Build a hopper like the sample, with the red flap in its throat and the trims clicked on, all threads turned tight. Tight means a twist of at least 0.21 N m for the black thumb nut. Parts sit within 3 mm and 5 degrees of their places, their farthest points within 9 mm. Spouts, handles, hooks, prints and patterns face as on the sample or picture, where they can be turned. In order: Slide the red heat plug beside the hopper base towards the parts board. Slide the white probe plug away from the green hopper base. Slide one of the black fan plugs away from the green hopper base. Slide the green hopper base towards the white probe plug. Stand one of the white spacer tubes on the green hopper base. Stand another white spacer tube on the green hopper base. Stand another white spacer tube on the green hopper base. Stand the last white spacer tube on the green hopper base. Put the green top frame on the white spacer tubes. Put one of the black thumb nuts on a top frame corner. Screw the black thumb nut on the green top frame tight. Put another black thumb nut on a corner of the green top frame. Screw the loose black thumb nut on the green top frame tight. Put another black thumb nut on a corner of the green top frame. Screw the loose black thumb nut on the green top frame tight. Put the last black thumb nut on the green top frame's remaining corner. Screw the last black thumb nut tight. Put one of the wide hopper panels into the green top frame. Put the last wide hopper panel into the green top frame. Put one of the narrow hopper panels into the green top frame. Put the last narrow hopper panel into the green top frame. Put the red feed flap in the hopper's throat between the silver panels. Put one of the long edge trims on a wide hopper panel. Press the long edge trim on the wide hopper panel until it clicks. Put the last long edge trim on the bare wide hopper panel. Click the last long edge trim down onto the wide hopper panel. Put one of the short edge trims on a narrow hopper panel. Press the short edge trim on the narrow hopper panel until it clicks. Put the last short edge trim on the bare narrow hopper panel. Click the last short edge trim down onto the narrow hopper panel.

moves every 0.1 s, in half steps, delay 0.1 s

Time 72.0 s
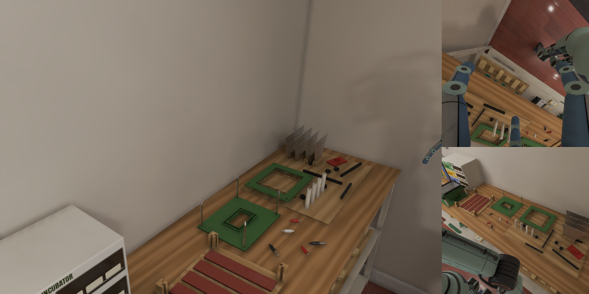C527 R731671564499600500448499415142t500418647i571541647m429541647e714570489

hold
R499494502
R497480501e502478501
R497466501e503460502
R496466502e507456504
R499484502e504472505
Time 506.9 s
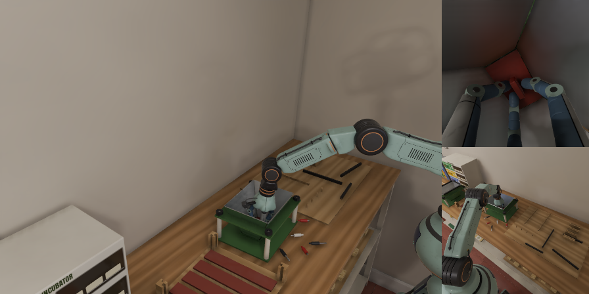C527 R543725529490599503505498600024t500480645i520511647m484507645e626625518

R500492500t500493502i499500500m496505502
R500472500t500496501m497504501
R500450500t500505498i494497497m505498498
R500438500t500511496i489494495m511493495
R500428500t500502499i498499499m501499499
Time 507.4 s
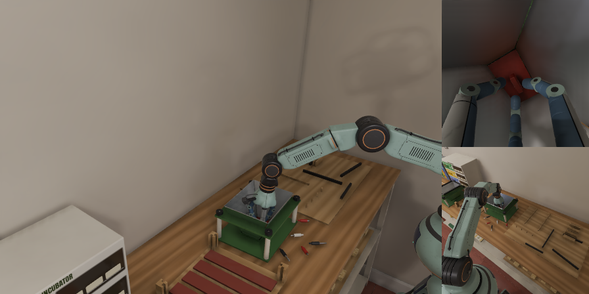C527 R543718529490599503505498600026t500476646i517510645m483510645e628619518

R500414500t500503500i497498499m503498499
R500400500t500498502i506504503m494503503
R500392500
R511400514t500498501i505503502
R533424538501496498500
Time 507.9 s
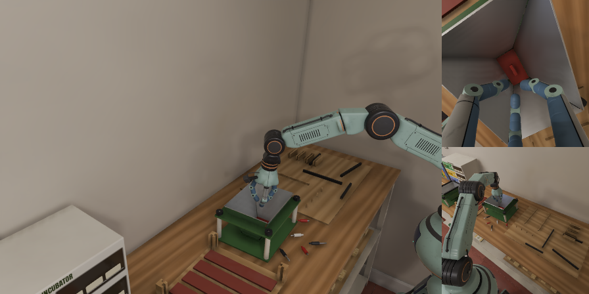C527 R543692529490599503504498600025t500479646i517510646m483510646e633607517

R553456559500492496500m499501500
R566490575500490496500
R570512581499490497500
R571518582499490497500
R573520583500490496500
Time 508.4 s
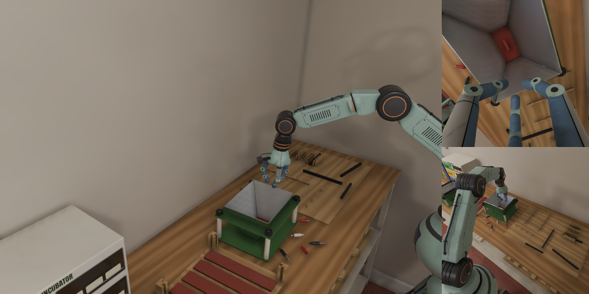C527 R559686547491600502497498600028t500478646i519511647m481511646e644594527

R573520583502490496500
R571518582502490496500
R571518582500490496500
R571518582499490497500
R571518582499490497500
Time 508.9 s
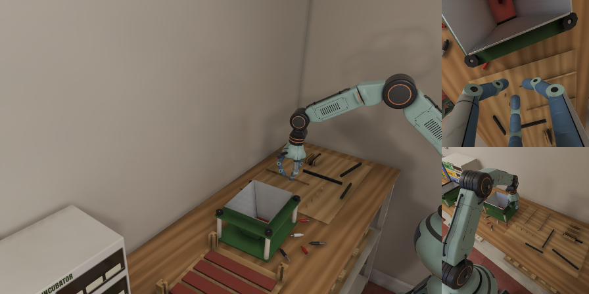C527 R579691570494600501487498599028t500478646i519511647m481511646e653589537

R571516582500490496500
R570516581502490496500
R571518582501488498500
R573518583499488497500
R573520583500490496500
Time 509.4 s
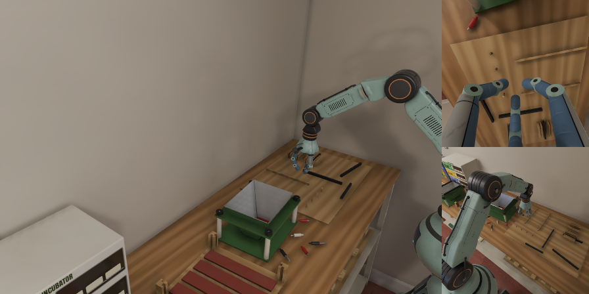C527 R598696593495600500476499597028t500478646i519511647m481511646e660589548

R571520582500490496500
R571518582499490497500
R571518582501490498500
R571520582501490498500
R571522582500490496500
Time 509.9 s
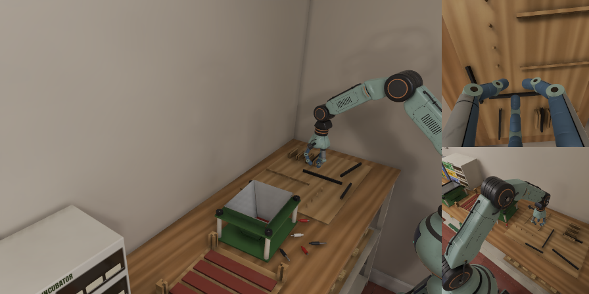C527 R618701615498600499467500594028t500478646i519511647m481511646e667594561

R561534570502490496500
R548558552501492498500
R531570533
R511562514
R501540503
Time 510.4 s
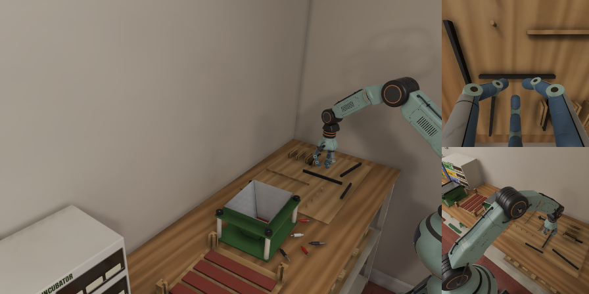C527 R631715630499600498461501592028t500478646i519511647m481511646e670604571

R498516499
hold
hold
hold
hold
R497512501t500499500i501500500m499500500
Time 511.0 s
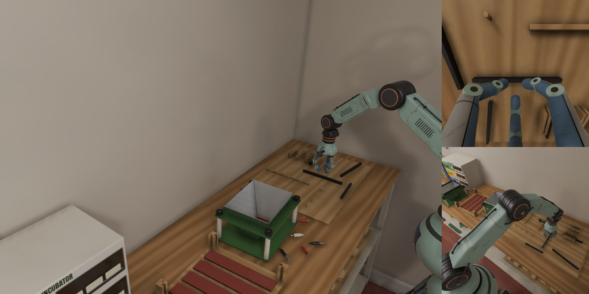C527 R631718630499600499461501592028t500478646i519511647m481511646e669605571

R494526504
R494532504
R497530501
R500530500
R500528500
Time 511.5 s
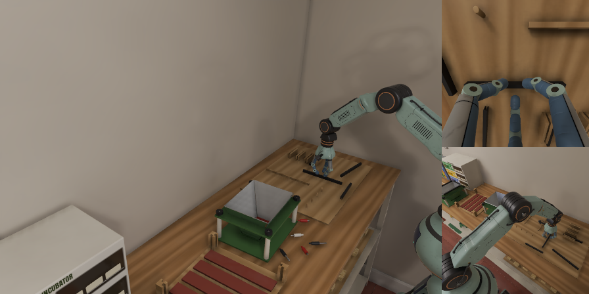C527 R630725630500600499461501592029t500477646i520511647m480511646e667611574

R500516500
R500506500
hold
hold
Rt500505500i496498500m504498500
hold
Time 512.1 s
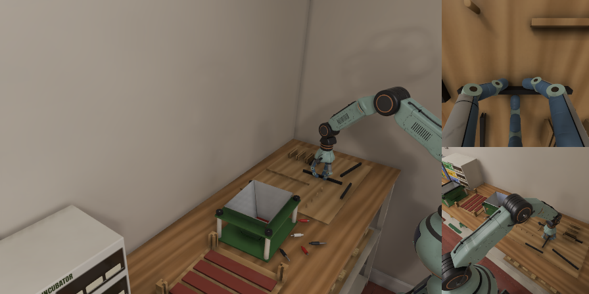C527 R630728630499600499461501592029t500477646i519511647m480511646e667612574

Rt500505500i496498500m504498500
Rt500505500i495497500m504498500
Rt500505500m504498500
Rt500505500i495497500m504498500
Rt500503500i495497500m501500500
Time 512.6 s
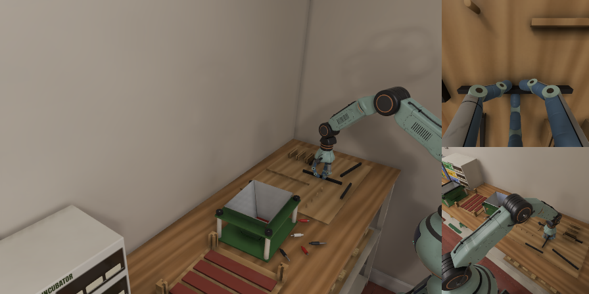C527 R630728630499600499461501592015t500486647i513507647m486508647e667612574

Rt500499500i495497500
Ri494497499m500500499
Ri493497499
Rt500502499i497499498m503498499
Rt500506497i493497495m508495496
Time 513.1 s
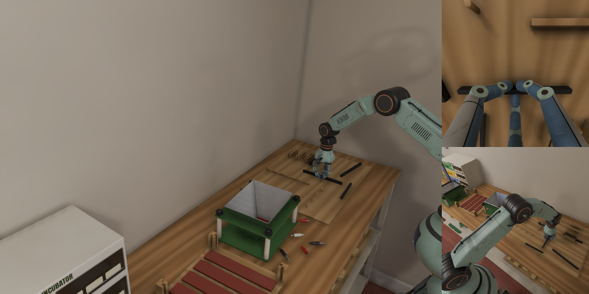C527 R630728630499600499461501592012t500485647i508504648m484509647e667612574

Rt500510496i488494492m514493493
Rt500510495i486493491m516492491
R500496500t500508496m515492492
R500484500m515492492
R500470500
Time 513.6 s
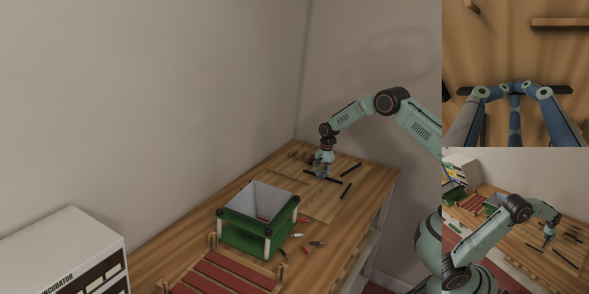C527 R630728630499600499461501592006t500490645i507501645m486507646e667611574

R500460500i487496493
R500454500
R500448500
R499440497
R493432479500506500500
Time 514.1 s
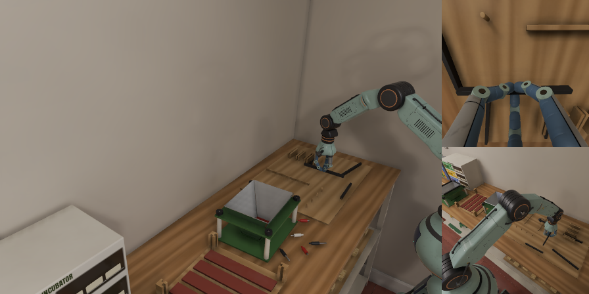C527 R630715630499600499461500592005t500490645i506501645m486507646e669603570

R484430455501514498500
R475448428501522498500
R469470409500528500500
R468482402500532500500
R466484401501532498500
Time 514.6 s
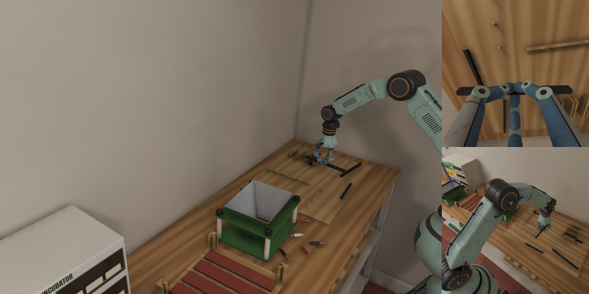C527 R624702613500600500479499598005t500490645i506501645m486507646e669588556

R466486401501532498500
R466486401500532500500
R463484402500532500500
R461484403500532500500
R457484406500532500500
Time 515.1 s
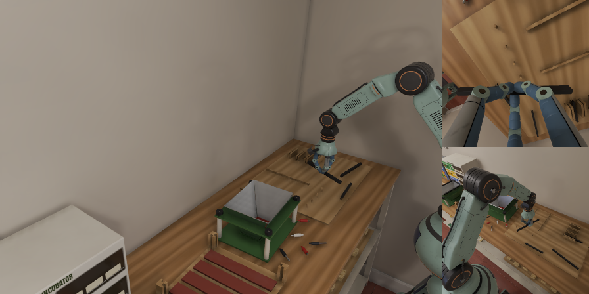C527 R615698585501600502510498600005t500490645i506501645m486507646e666580541

R452484407502534501500i487497493
R448486410502534501500
R443484412500534500500
R438482414500534500500
R435484419502532501500
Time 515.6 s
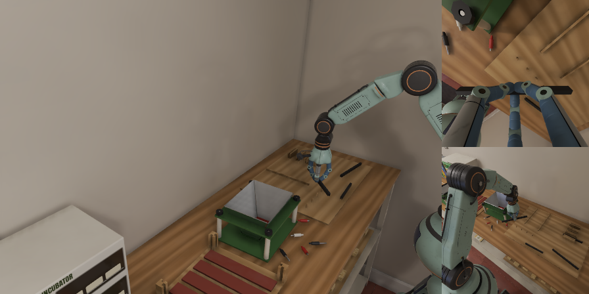C527 R601693560503600503540496592005t500490645i506501645m486507646e661578529

R430484421502532501500
R427486426501534503500
R425486430501534503500
R425484430502532501500
R422484428502532501500
